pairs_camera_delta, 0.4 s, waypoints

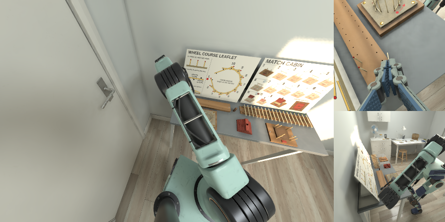R 120 -81 779, 53 72 45, -58 69 -44, 1. Camera 650, 0 -54 -84

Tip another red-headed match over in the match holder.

position x=+0 y=+0 z=+0 grip=+15
